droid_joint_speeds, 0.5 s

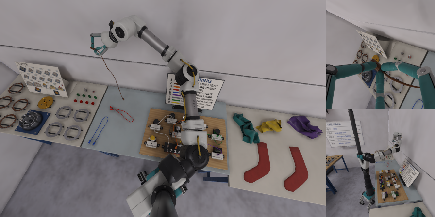R joints 107 37 -79 60 -79 60 -10, 809 -115 575, 68 46 -57, -47 -32 -82, 9, tips 0 -16 200, 7 3 199, -8 3 199. Torso joints 447. Base. Camera 34 -46 1101, 38 -27 -89, -59 -81 0

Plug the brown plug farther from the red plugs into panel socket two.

[0.00, 0.00, 0.00, 0.00, 0.00, 0.00, 0.00, 1.00, 0.000, 0.000, 0.000, 0.000, 0.000, 0.000, 0.000, 0.000, 0.000, 0.000, 0.000, 0.000, 0.000]
